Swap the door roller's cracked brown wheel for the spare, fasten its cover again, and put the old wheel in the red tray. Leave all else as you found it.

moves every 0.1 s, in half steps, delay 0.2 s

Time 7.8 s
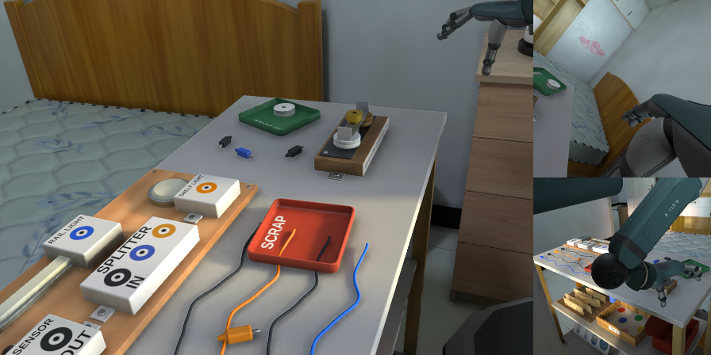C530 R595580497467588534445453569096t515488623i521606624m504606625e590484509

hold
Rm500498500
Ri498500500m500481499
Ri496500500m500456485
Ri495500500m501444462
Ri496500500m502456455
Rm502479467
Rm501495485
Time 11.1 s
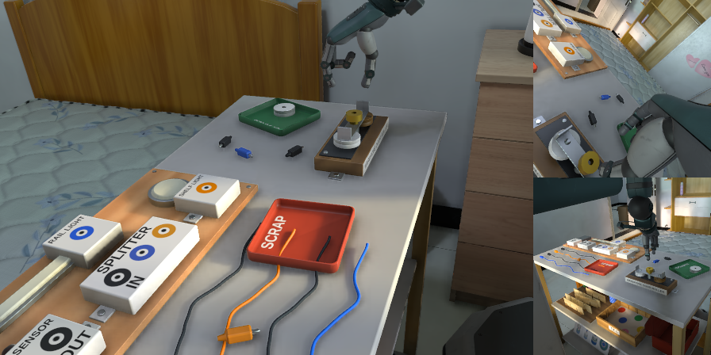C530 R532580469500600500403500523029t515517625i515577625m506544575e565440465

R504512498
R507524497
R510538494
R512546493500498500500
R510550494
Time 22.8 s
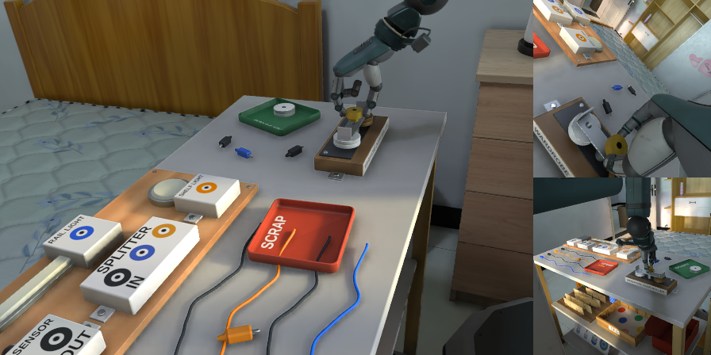C530 R535595467500600500402500522014t515527624i515568625m506544569e562454465

R500486500
R500478496m500500497
R496476486500496500500
R494482466500490500500
R488486440500484500500m500501498
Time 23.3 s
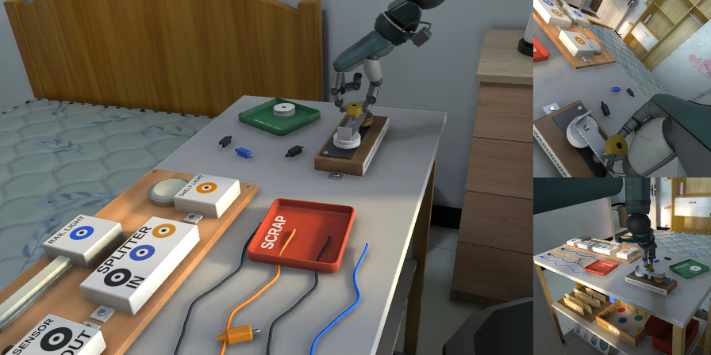C530 R535591466500600500402500521014t515527624i515568625m506544565e562451464

R483492418499480498500
R481496402499476498500
R479500394500474500500
R479506392500474500500
R481522397500476500500
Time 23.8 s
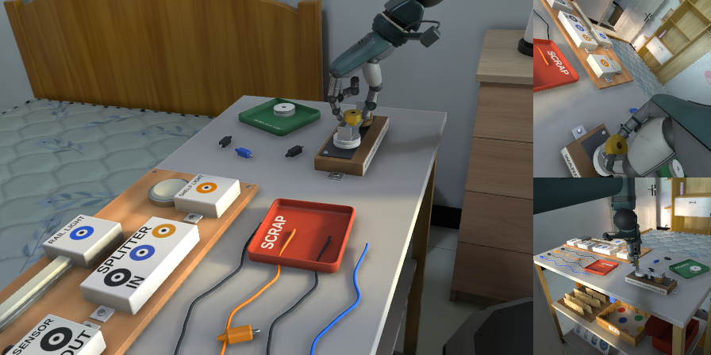C530 R531589448500600500400500505015t515527624i515568625m506545562e561448453

R482542406498478501500
R486558426498484501500
R491568452498490501500
R495562474500494500500
R500548489
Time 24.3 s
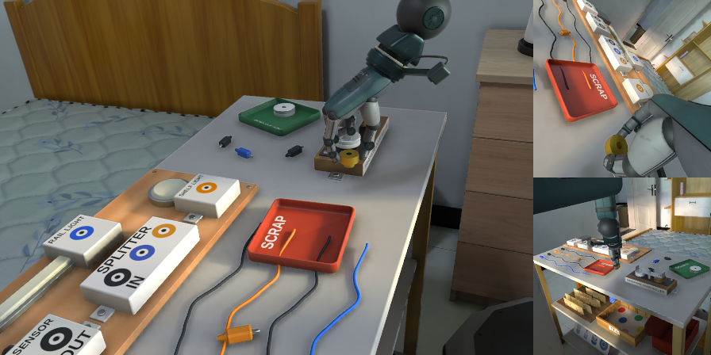C530 R526599426500600500401500487015t515527624i515568625m506545562e561456436

R500532496
R502524499t500508498i501493498
R502524499
R503526501500500500500i501495499
hold
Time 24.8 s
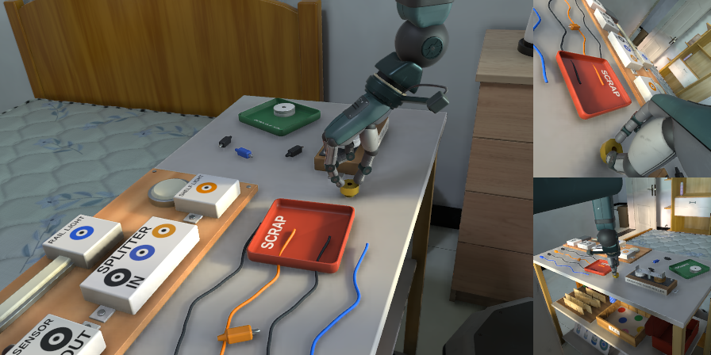C530 R526606424500600500401500485007t514531623i516562624m506545562e560466433

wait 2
R502510499t503505500i501496500m500500501
R502494499t502498501i500503501m500500502
R502480499t502487502i499512502m500499507
R503470501t501484501i499516501m500499510
R503476501
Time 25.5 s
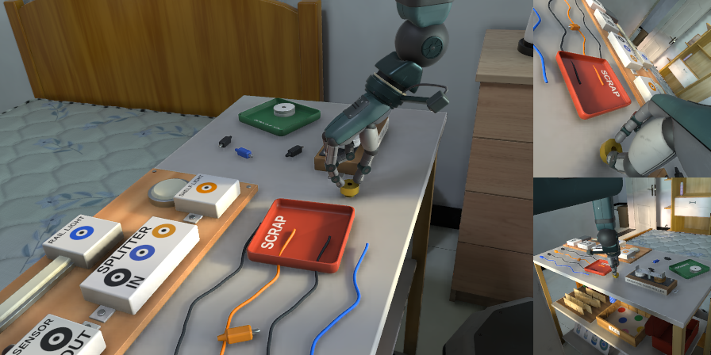C530 R526606424500600500401500485006t514532623i516562624m506545563e560465433

Ri500506500m500500506
hold
hold
hold
Rt500497501i500504501
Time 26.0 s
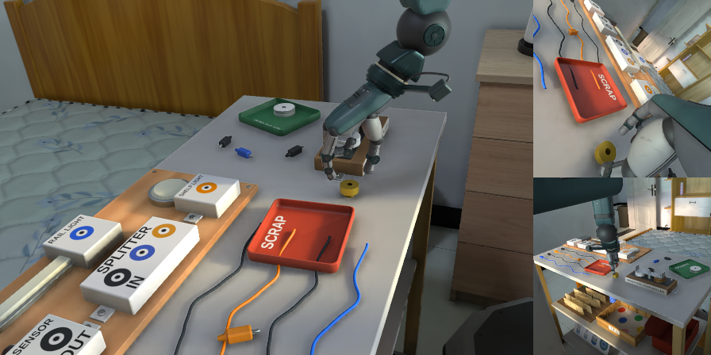C530 R526602424500600500401500485029t515517624i515577625m507543574e561461433

Rt500489502i499514501
Rt500479501i500522500
Rt500476498i500523497
Rt501482497i501515497
hold
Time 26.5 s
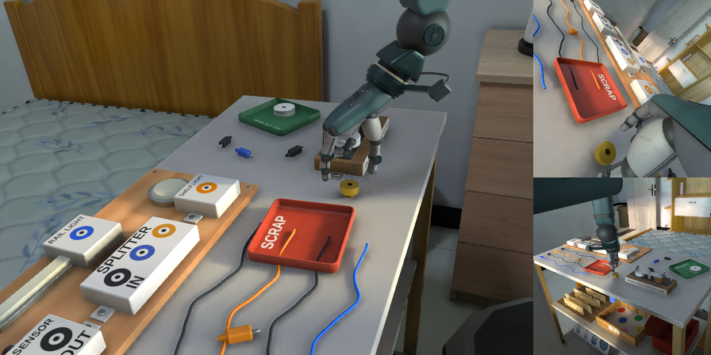C530 R526602424500600500401500485046t515506626i515590627m507543574e561461433

Rt500496499
Ri500503499
hold
R500490500
R500474500t500501500i500499500
R501456508498504501500t500511501i500488501
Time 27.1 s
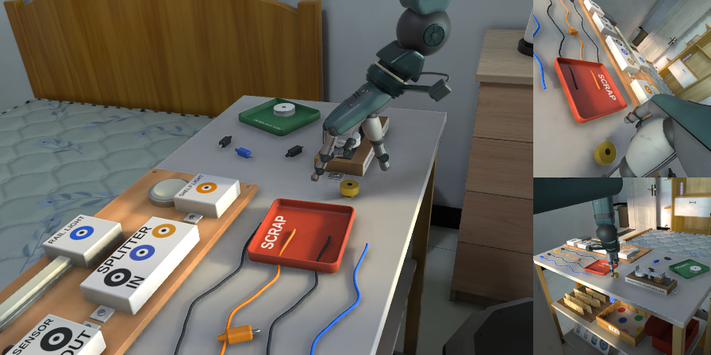C530 R526602424500600500401500485071t515488623i515604624m507543574e561461433

R504446520496510500500t500512501i500487501
R508446540494518500500t500514499i500489500
R513456562493524499500t500512494i500490490
R516472580493528499500t500513487i500488484
R515486587494530500500t500512484i500489483
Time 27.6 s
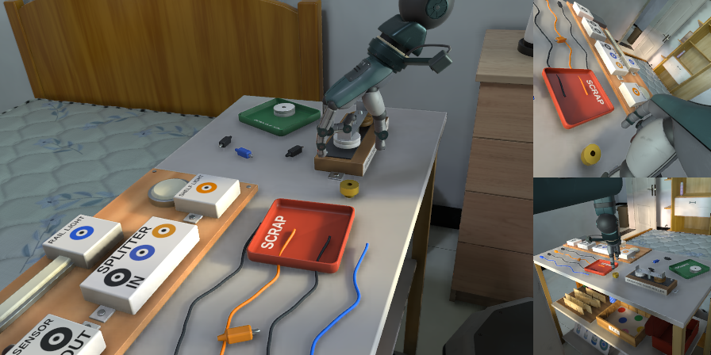C530 R527591428499600497400499491053t515500624i516591625m507543574e561451436

R516494589494530500500t501510488i501491490
R518500590494530500500t500501498i500500499
R517508588494530500500t500504499i501497499m500500498
R517518588494530500500t500502499i500499499m499500500
R514532579494528500500t500504498i501493497m500500499
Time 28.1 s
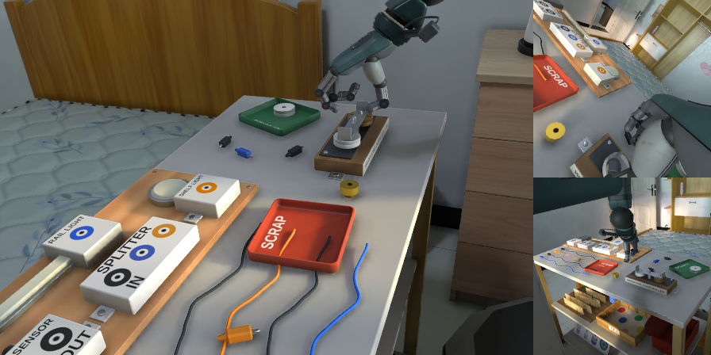C530 R531587448498600492402499517028t516517608i516576608m507543574e561447451

R513548566494524502500t500507498i501491497m500500497
R510554544496518502500t500502498i500499500m500500501
R505548522498510501500t500504498i500498500m499500500
R501538508t500499500i499504502m500500502
R502532504t501499500m500500501
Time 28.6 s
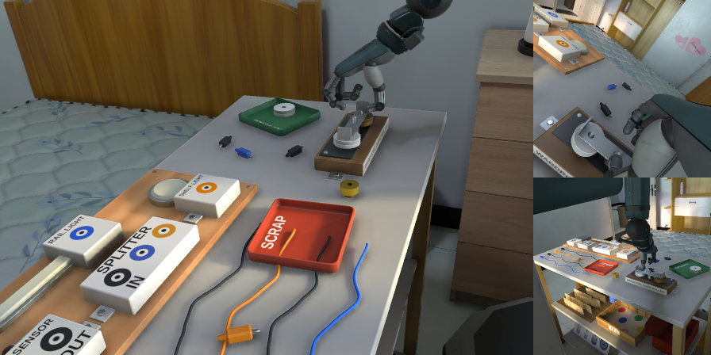C530 R534596465495599487408500539019t516522607i517569606m506543572e562457465

R501522502
R501510502500500500500
hold
Rt500501500i500499500
Rt500505500i501495500
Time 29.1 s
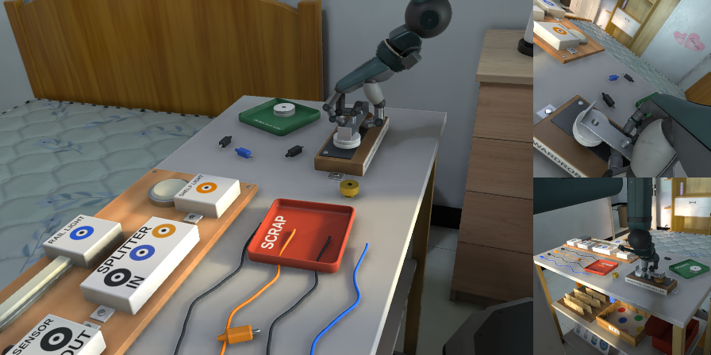C530 R535603466494599487409500540022t517521606i516573608m506543574e562464465

hold
Ri500495500
Ri500495500
Rt500501500i500495500
Rt500496500i501495500
Rt500498500i500499499
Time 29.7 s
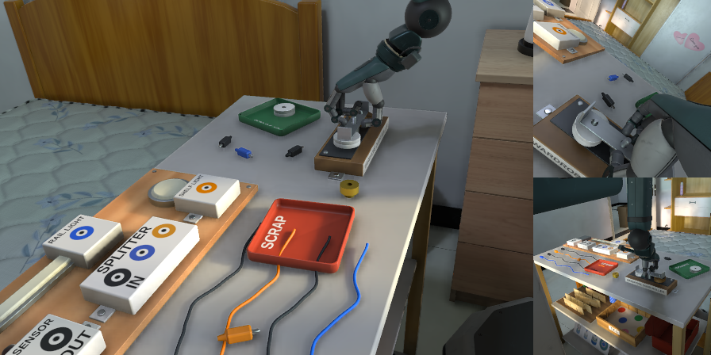C530 R535603466494599487409500541014t517526606i517567608m506543574e562464466

R502500499t500502499i500497498m500500499
Rt501508498i501493496m500500497
Rt501511496i502489495
Rt500506498i501493497m500500497
Rt501508498i502491497m500500497
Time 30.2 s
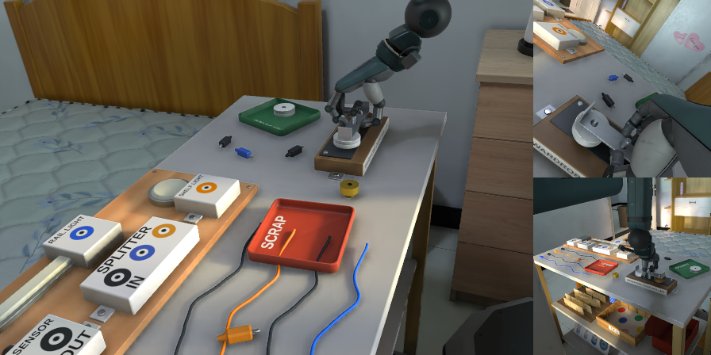C530 R535603466494599487409500541012t517527606i518564607m506543573e562464466

Rt501508497i502490496m500500497
Rt501508497m500500497
Rt501509496i502489495m500500497
hold
Ri502488495m500500497
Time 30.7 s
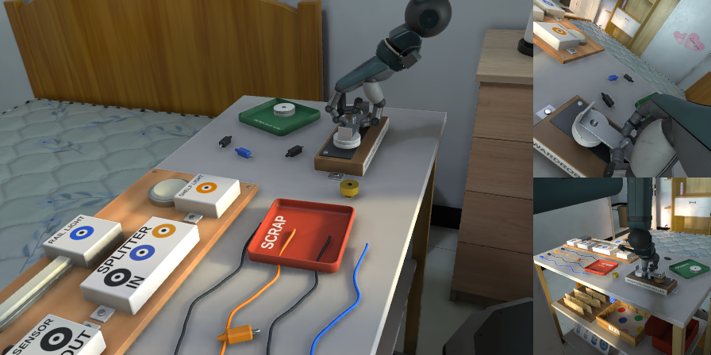C530 R535603466494599487409500541010t518529606i518564608m506543568e562463466

R499496498
R499488498
R499480498t500510495i501488494m500501498
R501476497
R499472498
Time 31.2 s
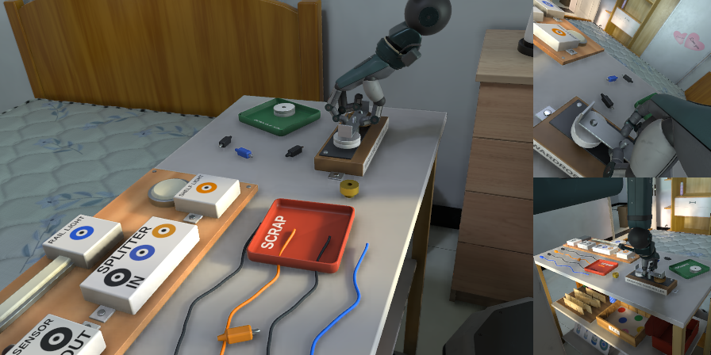C530 R535602466494599487409500541010t518529607i519564608m506543565e562463466

R497464497
R484456487500496500500
R466450475500492500500
R450456463500488500500
R439468452500486500500
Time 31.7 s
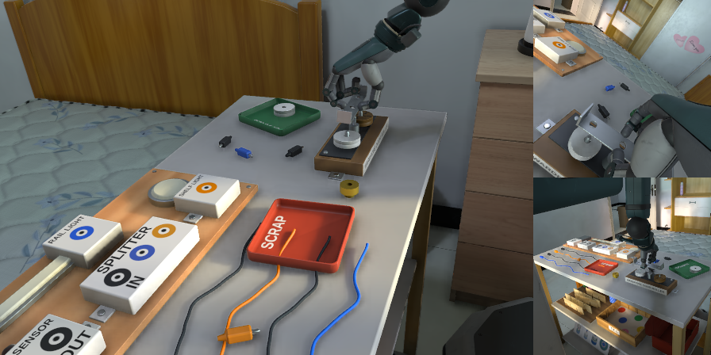C530 R532593464494599487408500539010t517529607i518563608m506544563e562455464

R432482446500486500500
R429492443500486500500
R429502443500486500500
R430510442500486500500
R435524447500488500500
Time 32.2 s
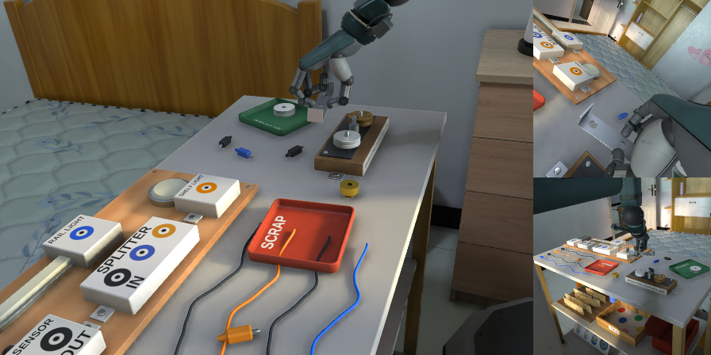C530 R516587452496599486404500527010t517529607i518563608m506544563e561448455

R441540453499490503500
R454560463499494503500
R466574471498496501500
R477576481500496500500
R490572491
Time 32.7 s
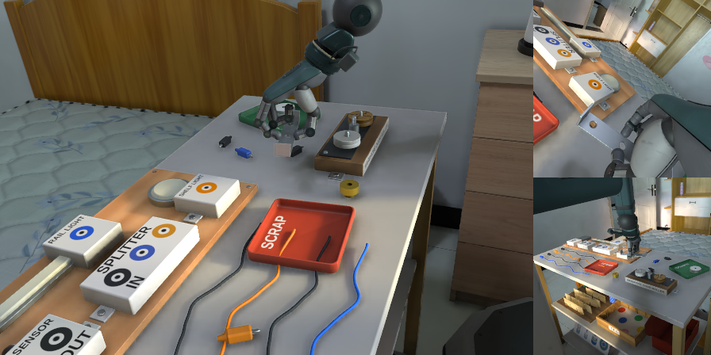C530 R501598440497599486402500519010t517529607i518563608m506544563e560460447

R497558497
R499542498
R500528500
R500522500
R501516502
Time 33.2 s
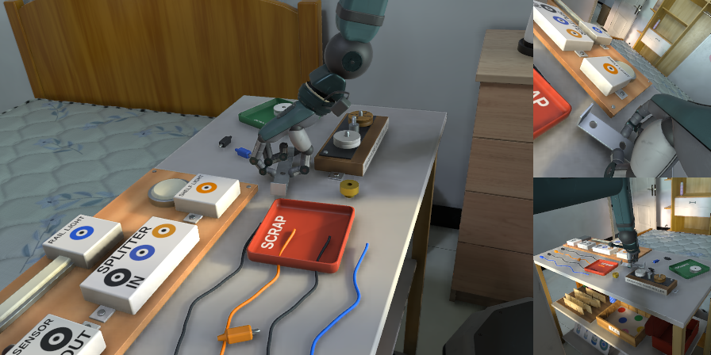C530 R499612438498599486402500517010t517529607i518563608m506544563e560478445

Rt502510494i502489496
hold
hold
Rt502510495i502490495
Rt501505498i501495498
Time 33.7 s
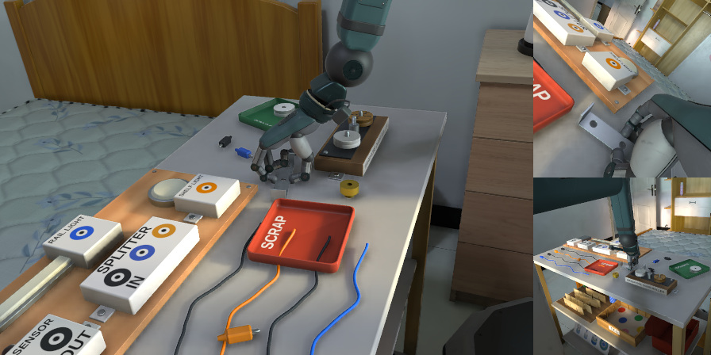C530 R499615438498599486402500517010t517529607i518564608m506544563e561482445

Rt499500500i499500500
Rt499497500i499502500
Rt499495501i499504500
Rt499492500i499508499m500499503
Rm500500506
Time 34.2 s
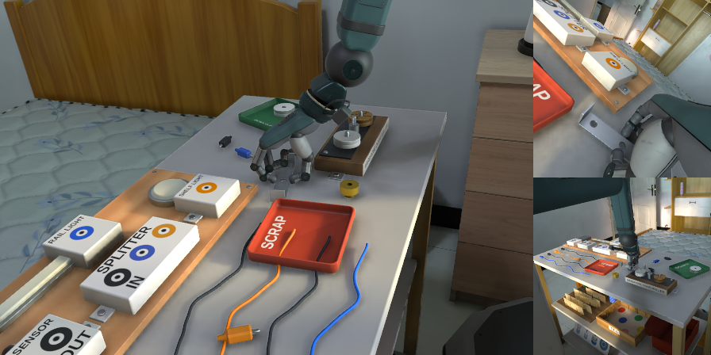C530 R499615438498599486402500517012t517527607i517565608m506544563e561482445

Ri500504499m500500507
Rm500500506
R500492500t500500499m500500505
R500482500m500500504
R500466500t501501499m500500503
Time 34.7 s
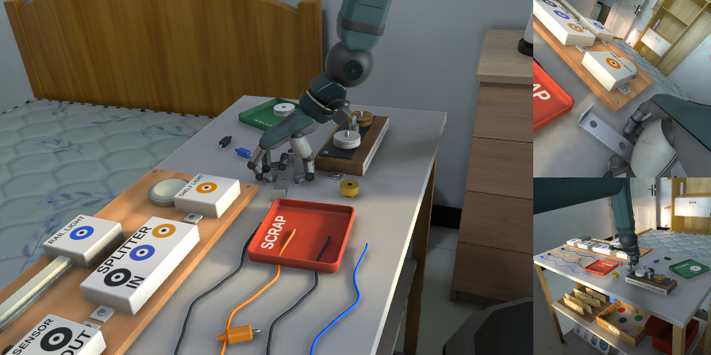C530 R499615438498599486402500517022t516521607i517572607m506544571e561482445

R500454500
R500454500t500501500
R500464500
R500480500
hold
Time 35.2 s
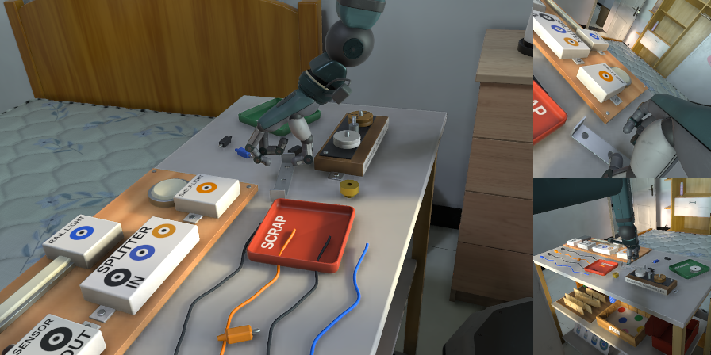C530 R499606438497599486402500517021t517522606i517572607m506544574e560473445

R500498500
hold
hold
Rt500499502i499501503
Rt501494510i498509512
Rt503482517i498522517
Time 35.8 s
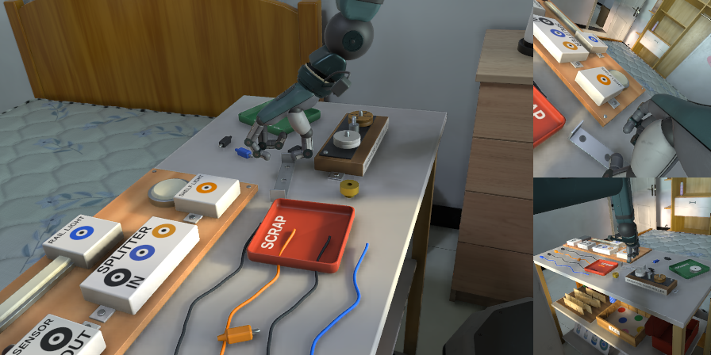C530 R499604439498599486402500517021t517522606i517572607m506544574e560470445

Rt500472516i499529513
Rt498473508i501523505
Rt498482500i501512499
Rt498492498
hold
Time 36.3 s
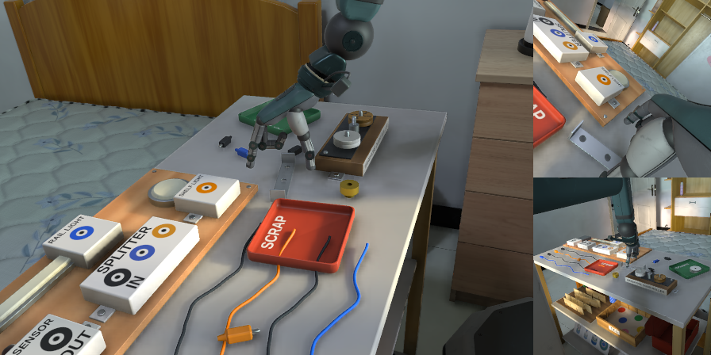C530 R499604438498599486402500517066t517493625i515604624m506544574e560470445

hold
R500484500t500515501i500491500
R503466503502498499500t500517501i500489500
R514444512504498500500t500515501i500489500
R527432523504498500500t500503500i500494500
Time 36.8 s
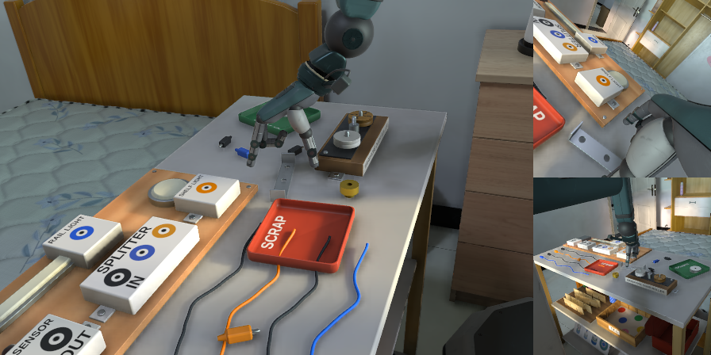C530 R499603438498599486402500517067t515490624i515601625m506544574e560469445

R545436544506502500500t500506500i500495500m500500499
R562452561506504498500t500504500i500495500m500499500
R573472571506506498500t500506500m500500499
R577488574506508498500t499500500i500499500m500500501
R578498578506510498500t499500500
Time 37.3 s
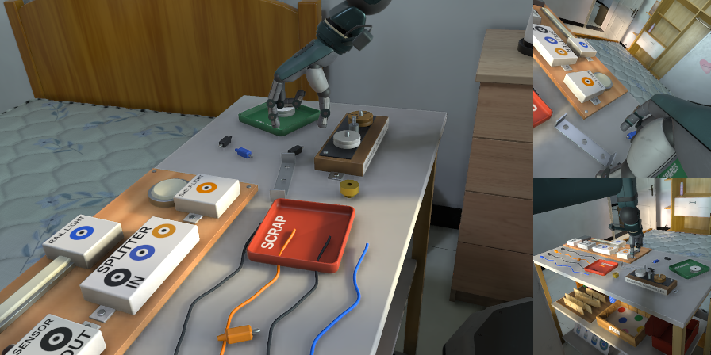C530 R509588448498600490402499518042t516508624i516586625m506543574e560452450

R578502578506512498500
R579506580506512498500
R578512578507512497500
R571526570507512497500
R558542560506510498500
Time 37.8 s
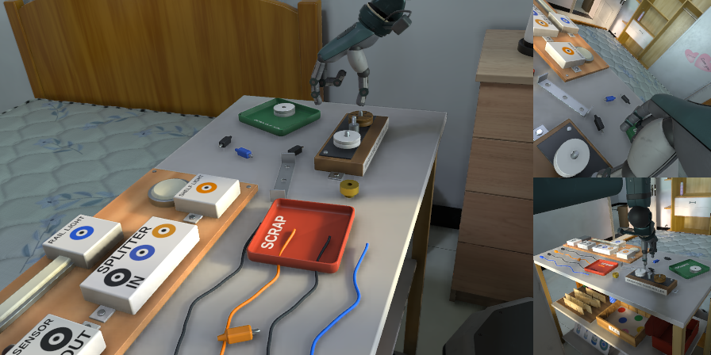C530 R528588466498600495404500527042t515508624i515586625m506544575e563447463

R538550538504506498500
R517550519504502498500
R505542507
R502532504
R501518502
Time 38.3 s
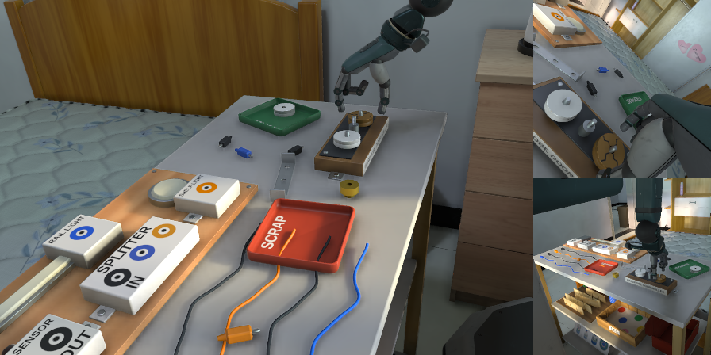C530 R540599478500600499406500533042t515508624i515586625m506544575e564457473

hold
hold
Rt500504500i499495500
hold
Rt500504500i500495500
Rt500504500i500495500
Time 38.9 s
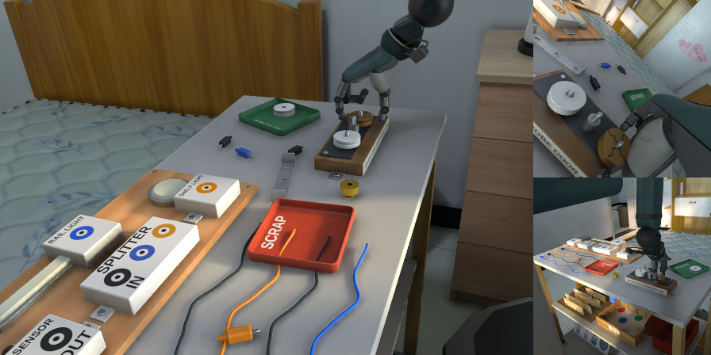C530 R540602478500600500406500533041t515508624i515585625m506544575e564461474

Ri500495500
Rt500503500i500495500
Rt500504500i500499500
Rt500504500
Rt500504500i500501500
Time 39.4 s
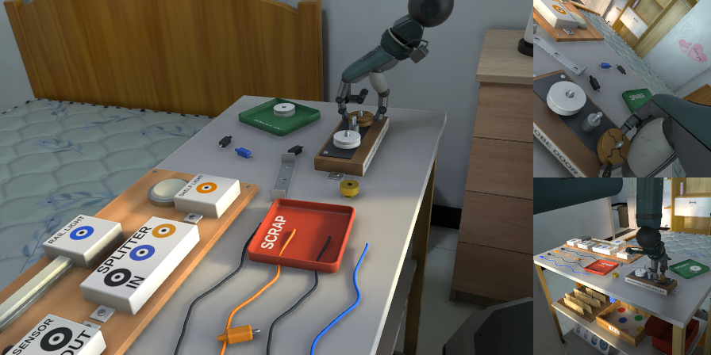C530 R540602478500600500406500533032t515514624i515578626m506544575e564461474

Rt500504500
Rt501502500i501496500m500500499
Rt501506499i501490499m500500498
Rt501511498i502485498m500500497
Rt500512498m500500497
Rt500513498i501485498m500500497
Rt501513498m500500497
Rm500500497
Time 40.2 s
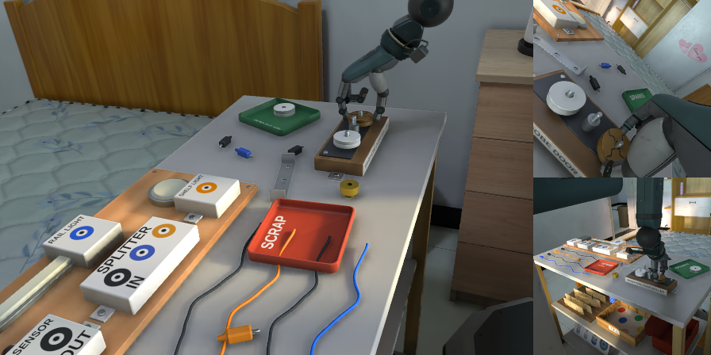C530 R540602478500600500406500533027t515518624i516577625m506544572e564461474

Rm500500497
hold
R500498500m500500497
R500488500
R500476500m500500497
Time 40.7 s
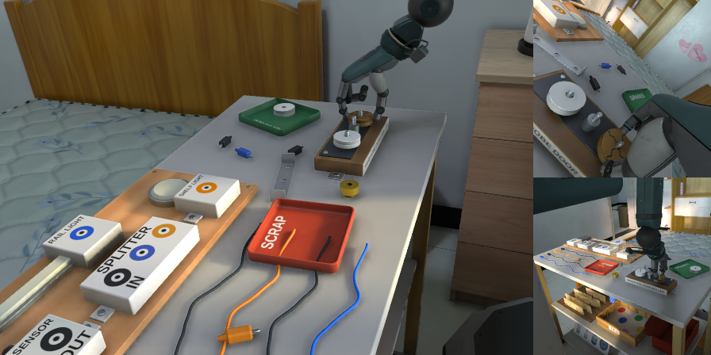C530 R540602478500600500406500533027t515518624i515576626m506544567e564461474

R502468499
R501464497500498500500
R494458485500496500500m500501498
R486452467500490500500
R474460437500482500500
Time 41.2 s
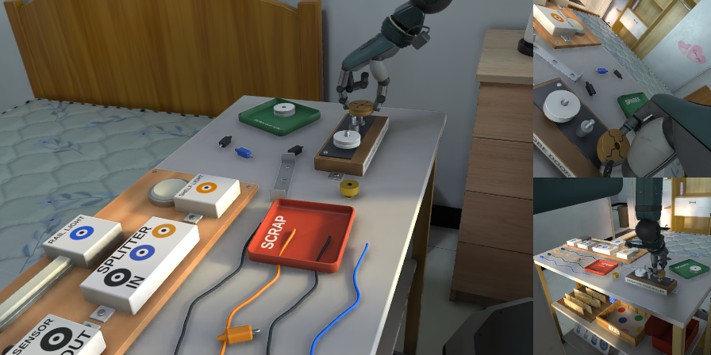C530 R540596478500600500405500533027t515518624i515576626m506544564e565455474

R465472411500476500500
R457484397500472500500
R454492391500472500500
R456498389500472500500
R457500388500474500500
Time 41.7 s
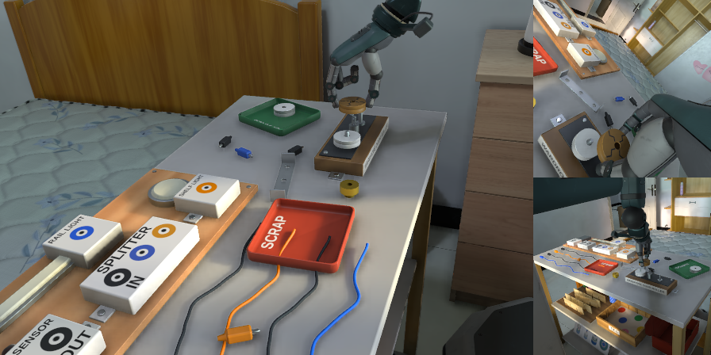C530 R532587459500600500401500514027t515518624i515576626m506545563e563447460

R456498389498474501500
R456498389498476501500
R456498389500476500500
R457498388500478500500
R456498390498478501500
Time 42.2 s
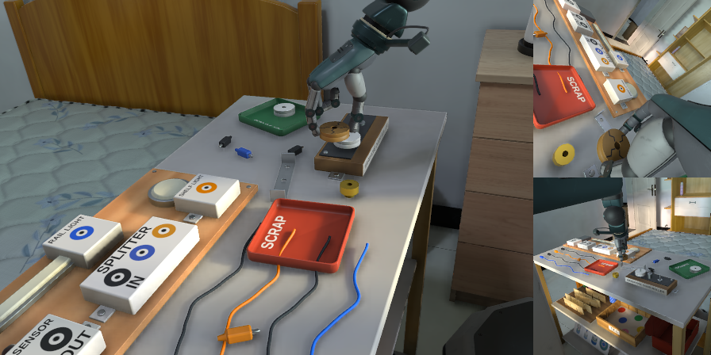C530 R520587432500600500400500491027t515518624i515576626m506545563e561447441

R458504390498480501500
R460518393498482501500
R461536401500484500500
R469560422500486500500
R479576444499490503500
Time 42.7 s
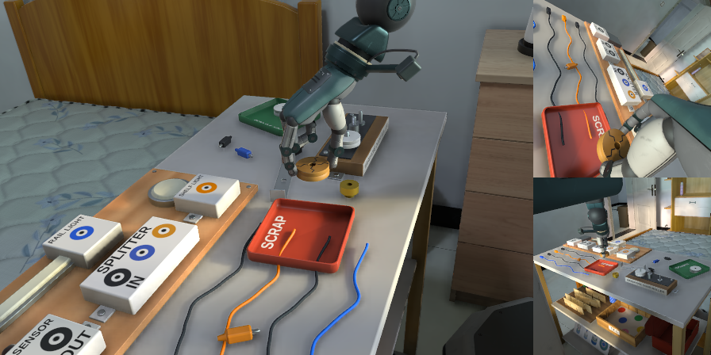C530 R510589407500600500403500475027t515518624i515576626m506545563e563452425

R491574469
R497560488
R499542498500500500500
R501530502
R501516502
